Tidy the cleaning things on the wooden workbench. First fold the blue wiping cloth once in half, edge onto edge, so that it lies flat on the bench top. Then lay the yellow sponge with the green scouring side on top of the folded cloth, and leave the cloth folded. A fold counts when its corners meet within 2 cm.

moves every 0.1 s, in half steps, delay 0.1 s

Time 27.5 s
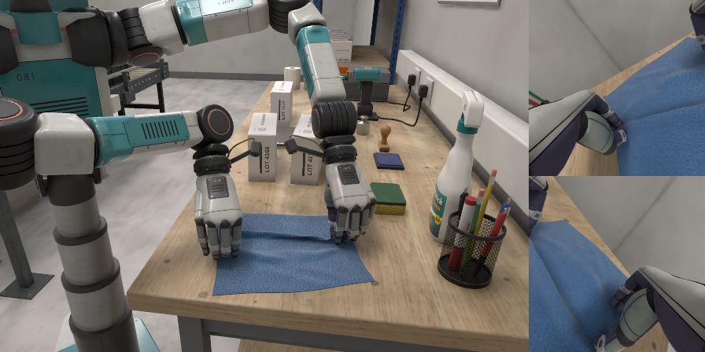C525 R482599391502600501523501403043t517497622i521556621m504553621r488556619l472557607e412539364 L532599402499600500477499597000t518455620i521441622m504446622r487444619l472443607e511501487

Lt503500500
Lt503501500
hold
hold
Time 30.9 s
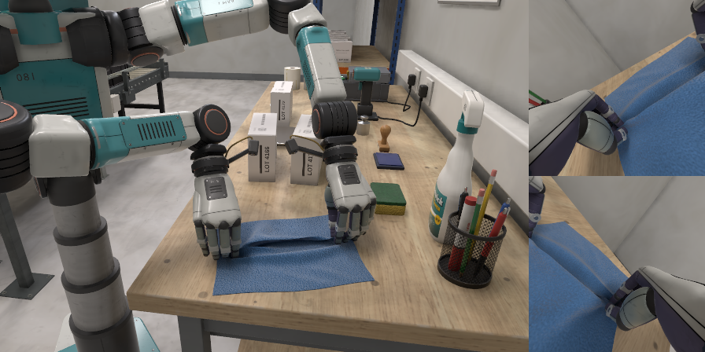C525 R482598391504600503523502403000t522542621i521558622m504554622r488556619l472557607e411539362 L532598402497600501477499597000t520457620i521442622m504445622r487444619l472443607e511502489

R498494501
hold
hold
Lt500510502
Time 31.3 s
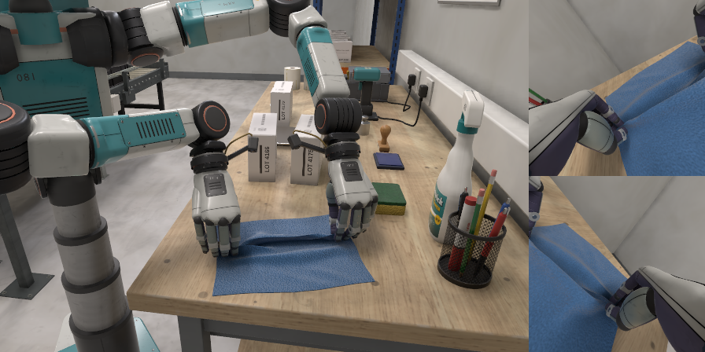C525 R482597391504600503523502403000t522542621i521558622m504555623r488556619l472557607e411539362 L532597402495600501477498597000t520457620i521442622m504445623r487444619l472443607e511503490

Lt498525501
Lt496538502
hold
Lt499516499
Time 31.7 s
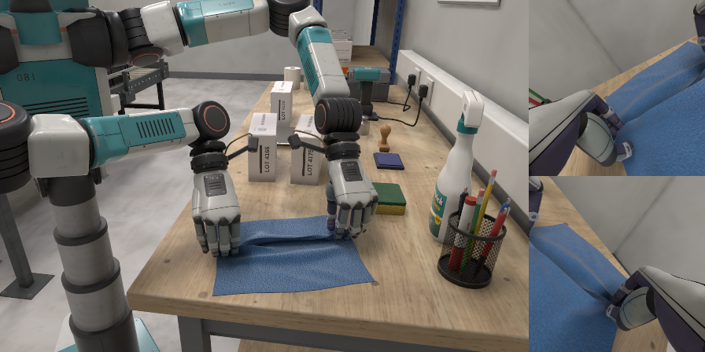C525 R482597391504600503523502403000t522542621i521558622m504555623r488556619l472557607e411539362 L532597402495600501477498597026t518486623i521444621m504445623r487444619l472443607e511503490

hold
hold
hold
hold
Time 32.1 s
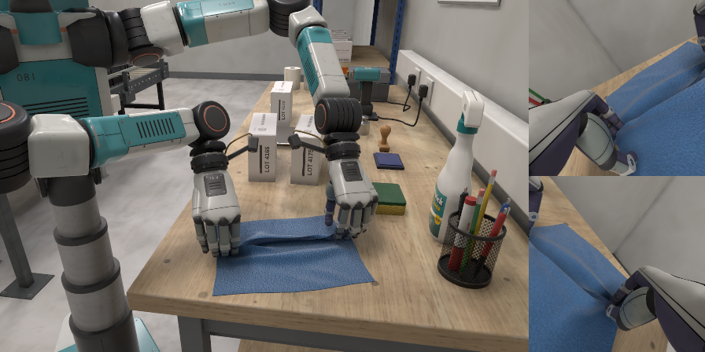C525 R482597391504600503523502403000t522542621i521558622m504555623r488556619l472557607e411539362 L532597402495600501477498597035t518495622i521444621m504445623r487444619l472443607e511503490

Rt498483501
Rt496469502
Rt495465502
hold
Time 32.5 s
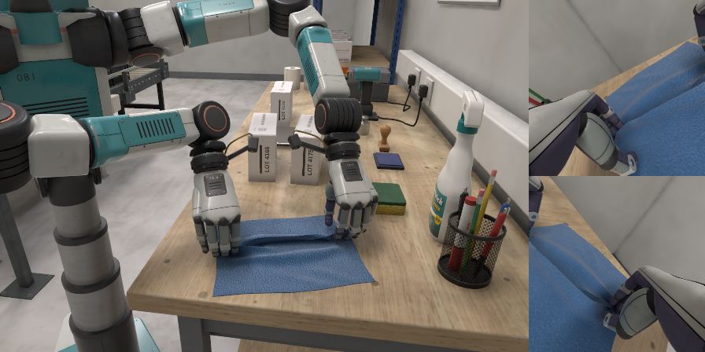C525 R482597391504600503523502403019t519521623i521556621m504555623r488556619l472557607e411539362 L532597402495600501477498597035t518495622i521444621m504445623r487444619l472443607e511503490

Rt499489499
hold
hold
hold
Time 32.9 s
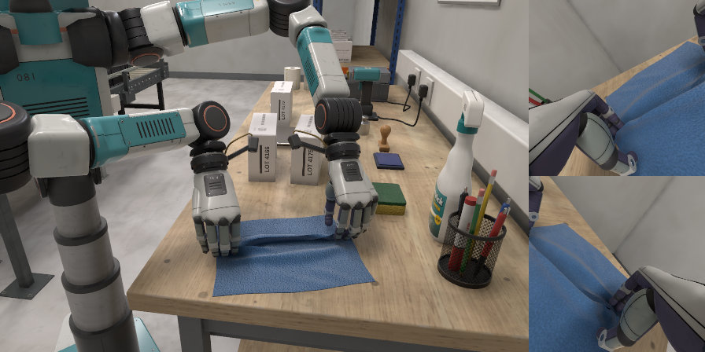C525 R482597391504600503523502403035t518505622i521556621m504555623r488556619l472557607e411539362 L532597402495600501477498597035t518495622i521444621m504445623r487444619l472443607e511503490

hold
R502490492 L499490489
R503484485 L499484478
R503492480 L500488466
R503508480 L499502464
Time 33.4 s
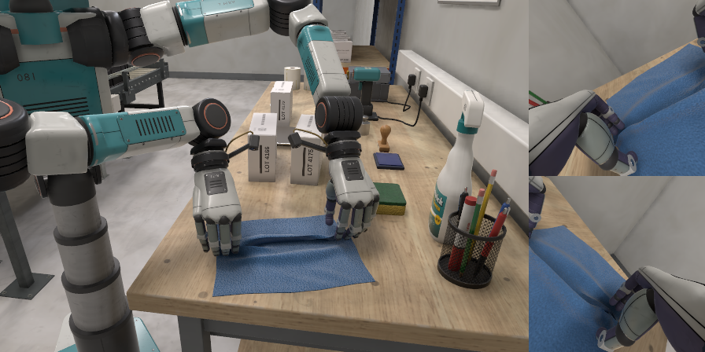C525 R482596390504600503523502403036t518505622i521556621m504555623r488556619l472557607e411538361 L532596400495600501477498597035t518495622i521444621m504445623r487444619l472443607e511502488

R502516487 L498514476
R501518497 L500520491
R501514502 L500518500
R501510502 L501514502
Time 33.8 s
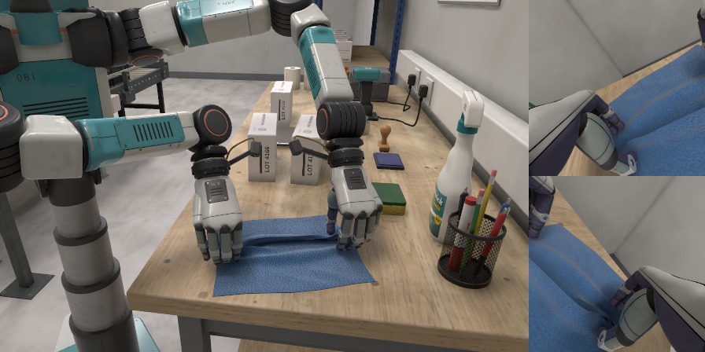C525 R483598387504600503523502403036t518505622i521556621m504555623r488556619l472557607e410539360 L532598395495600501477498597035t518495622i521444621m504445623r487444619l472443607e512502481

R498510501
hold
R499508503
hold
Lt500494500
Lt502479500
